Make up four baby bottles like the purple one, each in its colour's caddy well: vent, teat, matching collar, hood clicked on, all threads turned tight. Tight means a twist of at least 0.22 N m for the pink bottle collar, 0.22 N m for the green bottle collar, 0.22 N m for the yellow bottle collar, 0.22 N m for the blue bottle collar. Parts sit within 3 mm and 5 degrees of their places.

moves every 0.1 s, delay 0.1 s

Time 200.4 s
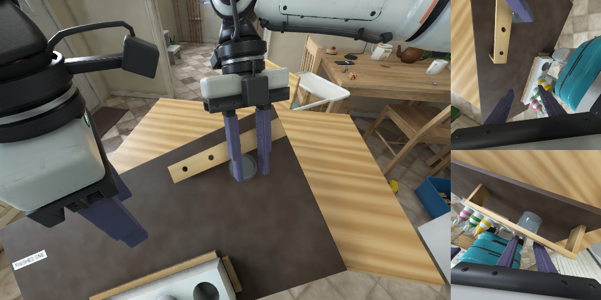C546 R513568297512591460595501532040e573509294 L465564276500600500559500419066e392515281 E500546

hold
hold
hold
hold
hold
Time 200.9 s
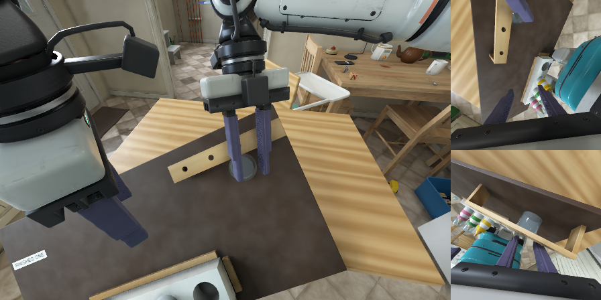C546 R513568297512591460595501532040e573509294 L465564276500600500559500419066e392515281 E500546

hold
hold
hold
hold
hold
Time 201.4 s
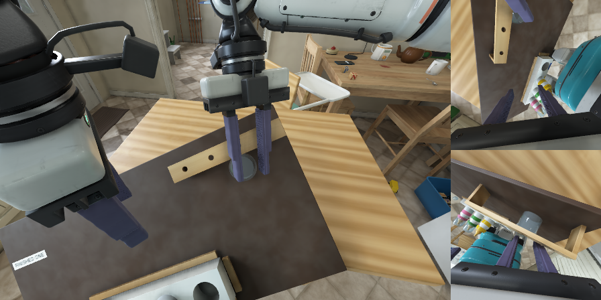C546 R513568297512591460595501532040e573509294 L465564276500600500559500419066e392515281 E500546

hold
hold
hold
hold
hold
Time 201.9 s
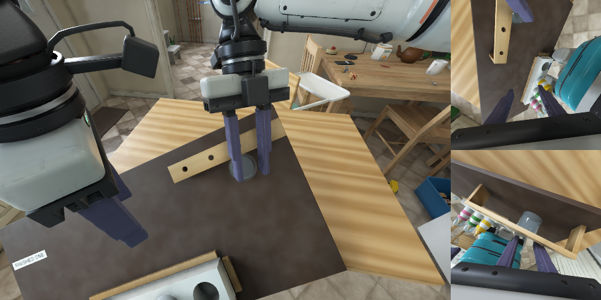C546 R513568297512591460595501532040e573509294 L465564276500600500559500419066e392515281 E500546

hold
hold
hold
hold
hold
